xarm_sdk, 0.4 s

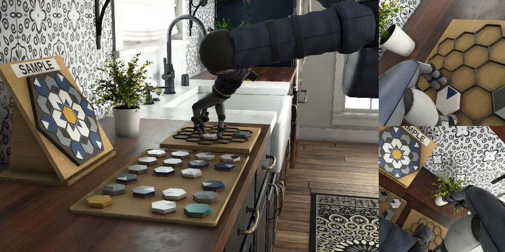R 440 35 1329, 0 0 -100, 100 0 0, 96, tips 15 -12 123, 21 106 124, 4 106 125, -13 107 122, -28 104 102. L 500 -64 952, 0 0 -100, -89 46 0, 55, tips 15 -12 124, 24 -82 125, 7 -81 125, -10 -41 59, -22 -41 53. Camera 148 1341 1283, 28 -94 -21, -96 -28 0
right.set_servo_cartesian([439.7, 34.7, 1328.7, -179.9, 0.0, 90.0])
right.set_gripper_position(850)
right.move_thumb(14.9, -12.0, 123.1)
right.move_index(21.1, 105.6, 124.2)
right.move_middle(3.9, 106.3, 125.3)
right.move_ring(-12.5, 106.7, 121.6)
right.move_little(-28.1, 104.4, 102.2)
left.set_servo_cartesian([500.4, -63.9, 952.5, 180.0, -0.1, -117.4])
left.set_gripper_position(484)
left.move_thumb(14.9, -11.9, 124.4)
left.move_index(24.0, -81.8, 125.3)
left.move_middle(6.5, -81.5, 125.0)
left.move_ring(-9.6, -41.2, 59.0)
left.move_little(-22.1, -40.9, 53.4)

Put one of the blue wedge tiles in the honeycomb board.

right.set_servo_cartesian([439.4, 34.8, 1328.9, -180.0, 0.0, 90.0])
left.set_servo_cartesian([507.7, -33.7, 980.5, 180.0, -0.1, -118.7])
left.set_gripper_position(495)
left.move_thumb(15.1, -12.1, 124.4)
left.move_index(24.0, -82.8, 125.2)
left.move_middle(6.5, -82.1, 124.9)
left.move_ring(-9.6, -40.5, 64.1)
left.move_little(-21.4, -39.3, 59.1)
